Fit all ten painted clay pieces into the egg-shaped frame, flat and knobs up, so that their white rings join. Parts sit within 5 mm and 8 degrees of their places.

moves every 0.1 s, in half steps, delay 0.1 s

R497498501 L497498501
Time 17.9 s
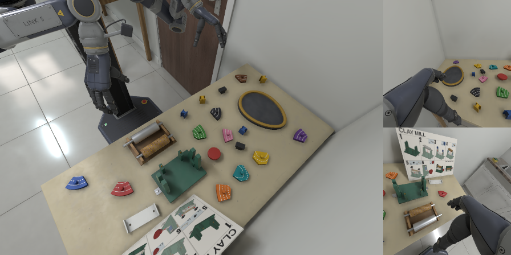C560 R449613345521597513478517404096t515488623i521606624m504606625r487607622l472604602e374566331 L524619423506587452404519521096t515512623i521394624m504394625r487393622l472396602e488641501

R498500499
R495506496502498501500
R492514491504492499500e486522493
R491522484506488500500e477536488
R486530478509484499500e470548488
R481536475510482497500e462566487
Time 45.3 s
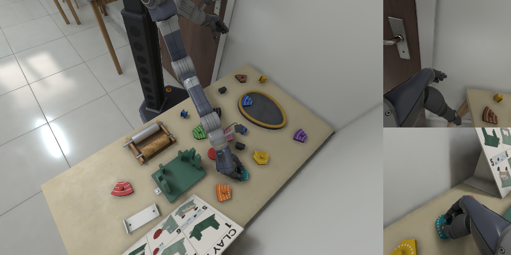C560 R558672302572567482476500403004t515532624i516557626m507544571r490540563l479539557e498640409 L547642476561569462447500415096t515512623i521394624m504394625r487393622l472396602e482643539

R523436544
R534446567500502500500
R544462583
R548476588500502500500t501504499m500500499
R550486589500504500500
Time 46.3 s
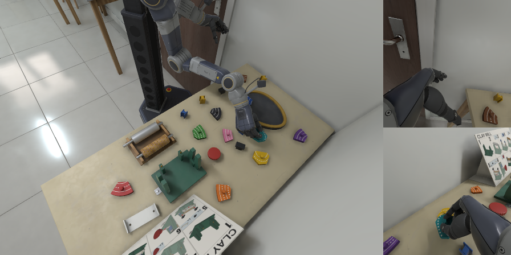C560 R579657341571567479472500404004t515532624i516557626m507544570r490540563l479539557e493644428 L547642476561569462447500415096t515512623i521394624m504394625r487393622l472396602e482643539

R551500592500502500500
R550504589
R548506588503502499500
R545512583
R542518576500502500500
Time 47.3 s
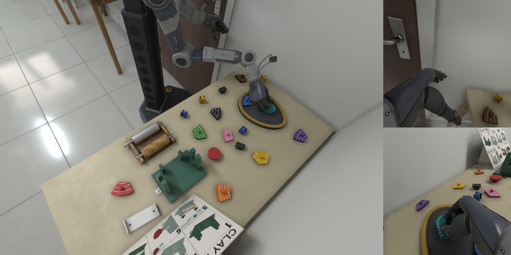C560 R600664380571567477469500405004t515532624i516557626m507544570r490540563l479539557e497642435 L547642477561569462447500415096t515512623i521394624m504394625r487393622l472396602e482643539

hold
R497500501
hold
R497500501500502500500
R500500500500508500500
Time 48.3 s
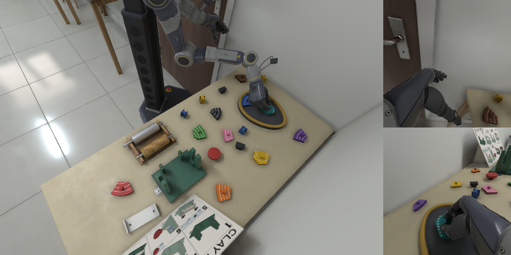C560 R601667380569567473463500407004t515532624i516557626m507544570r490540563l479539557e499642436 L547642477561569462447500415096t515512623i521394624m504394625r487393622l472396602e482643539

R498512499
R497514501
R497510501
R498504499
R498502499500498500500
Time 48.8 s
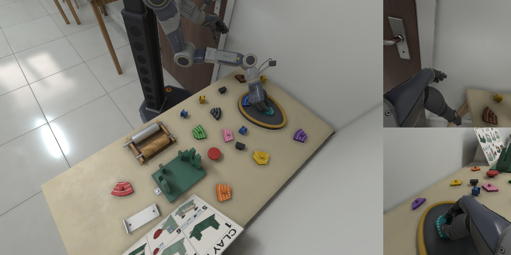C560 R601670380569567473463500407004t516532624i516557626m507544570r490540563l479539557e499642435 L547642477561569462447500415096t515512623i521394624m504394625r487393622l472396602e482643539

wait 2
R499498502t500503499i500497499
Rt500501500i500499500
R499494502t500499500i500501500
R498490499t500498500i500502500
R494478498t500497500i500503500
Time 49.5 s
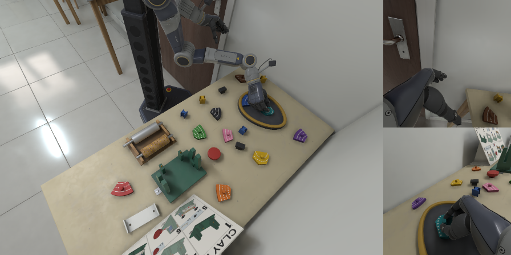C560 R601669380569567473464500407005t516531624i516558626m507544570r490540563l479539557e499642435 L547642477561569462447500415096t515512623i521394624m504394625r487393622l472396602e482643539

R484468497500502500500t500496500i499505500
R457460490500506500500t500488500i499514500m500500502r500500501l500500501
R429456480499510502500t499492500r500500502l500500502
R410466473499512502500
R400480470502512501500m499500502r500500502l500500502
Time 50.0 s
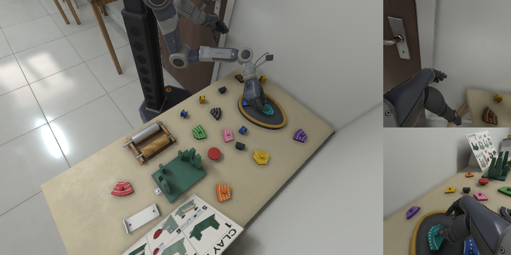C560 R589660376567567470459500409022t515521624i515571626m507544572r490540564l479539558e493644435 L547642477561569462447500415096t515512623i521394624m504394625r487393622l472396602e482643539

R395490468502514501500
R395494468499514502500m500500502
R397498469499514502500i500499500m500500501
R395500468501514503500
R394500470501514503500
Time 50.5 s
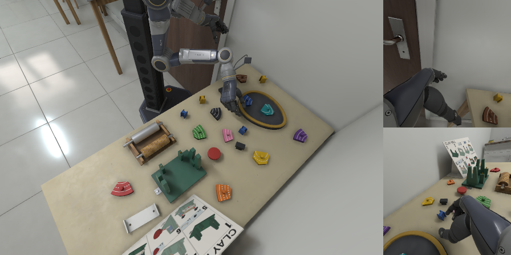C560 R560658367562568462448500415023t515521624i515573626m506544574r490540566l479539559e473647431 L547642476561569462447500415096t515512623i521394624m504394625r487393622l472396602e482643539

R396500471501514503500
R397502469502514501500
R395506468502514501500
R396510471499514502500
R402516473499514502500
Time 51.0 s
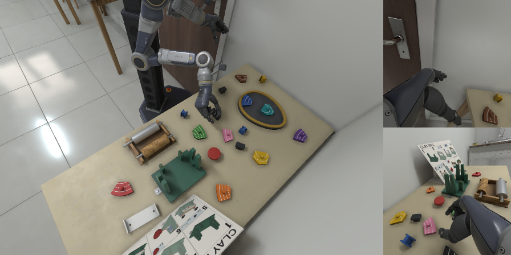C560 R531659357556570455437500422023t515521624i515573626m506544574r490540566l479539559e451644428 L547642476561569462447500415096t515512623i521394624m504394625r487393622l472396602e482643539

R419526477501512503500
R439532481501508503500
R463530490500504500500
R484522497500502500500
R496512501
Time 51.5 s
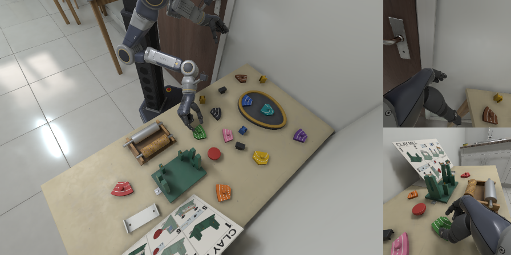C560 R514667351552570451431500427023t515521624i515573626m506544574r490540566l479539559e436637429 L547642476561569462447500415096t515512623i521394624m504394625r487393622l472396602e482643539

hold
R499500502
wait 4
R500500500
hold
hold
hold
R506508494t500505500i500493500
R515520488
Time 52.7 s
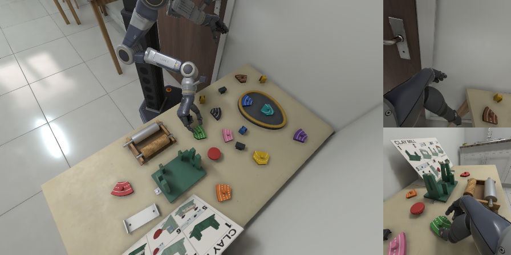C560 R514668351551571451431500428023t515521624i515573626m506544574r490540566l479539559e436637429 L547642476561569462447500415096t515512623i521394624m504394625r487393622l472396602e482643539

R515522488t500505500i500493499
R509518492t500504500i500493499e511506493
R503510497t500504500i500494500
Rt500504500
Rt500505500i501495500
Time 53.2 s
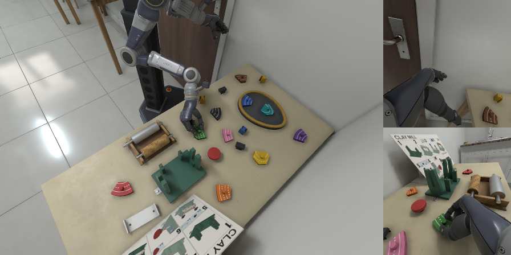C560 R517673348551571451431500427011t516527624i515562625m506544574r490540566l479539559e440639429 L547642476561569462447500415096t515512623i521394624m504394625r487393622l472396602e482643539

Rt499505500i501494500
Rt499505500i501494500
Rt499503500
Rt499503499i500497499m500500499r500500499l500500499
Ri500497498m500500498r500500498l500500498
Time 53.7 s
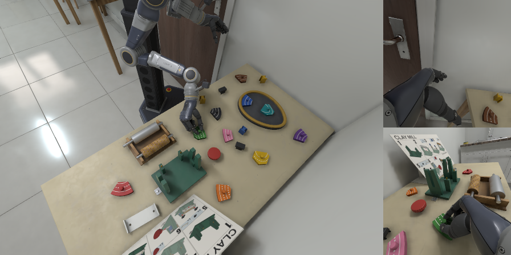C560 R516673348551571451431500428004t516531625i516557627m506544574r490540566l479539559e440639429 L547642477561569462447500415096t515512623i521394624m504394625r487393622l472396602e482643539

Rm500500497
Rr499501498
R499498502
R501484503
R509466505
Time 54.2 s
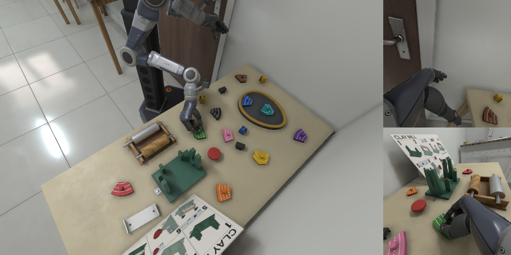C560 R516672348551571451431500428004t515531625i516557625m506544571r490541563l478539558e440639429 L547642476561569462447500415096t515512623i521394624m504394625r487393622l472396602e482643539

R528448516500496500500
R552438528500492500500
R573448540500490500500
R587464549498488499500
R593478551498486499500
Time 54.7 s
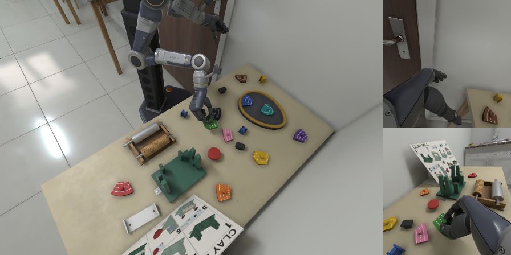C560 R530659356554571455436500423004t515531625i516557625m506544571r490541563l478539558e448643428 L547642476561569462447500415096t515512623i521394624m504394625r487393622l472396602e482643539

R594488551500486500500
R594494551500486500500t501503499m500500499r500500499l501501499
R594498551500486500500
R596498552501484498500
R594498551501484498500
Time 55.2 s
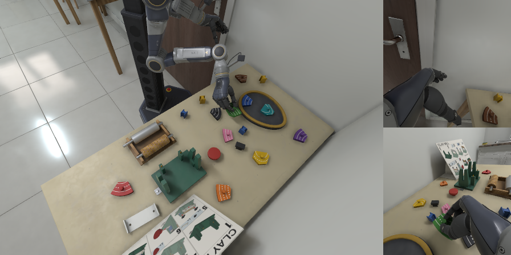C560 R557657371560571462447500415004t515531624i516557625m506544570r490541562l479540557e467647429 L547642476561569462447500415096t515512623i521394624m504394625r487393622l472396602e482643539

R594498553500486500500
R594500553500486500500
R593504551500486500500
R593506551501486498500
R589510549501486498500e560484523
